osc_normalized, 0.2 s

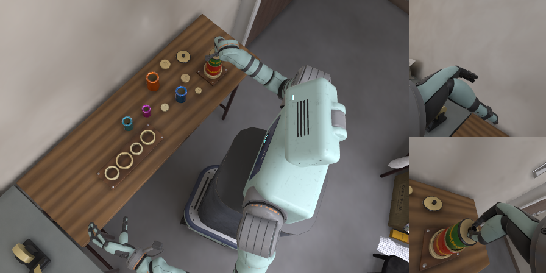R 367 -450 172, 2 -5 -100, 48 -87 5, 5, tips 14 26 104, 14 49 106, 6 38 53. L 400 368 381, 67 -68 -28, -73 -57 -37, 81, tips 13 10 103, 18 -89 104, 3 -89 105. Base. Camera 202 380 1448, 4 -33 -94, -91 -40 10

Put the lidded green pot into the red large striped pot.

[0.000, -0.002, -0.133, 0.000, 0.000, 0.000, 1.00, 0.000, 0.000, 0.000, 0.000, 0.000, 0.000, 0.000, 0.000, 0.000, 0.000, 0.000, 0.000, 0.000, 0.000, 0.000, -1.00, 0.000, 0.000, 0.000, 0.000, 0.000, 0.000, 0.000, 0.000, 0.000, 0.000, 0.000, 0.000]
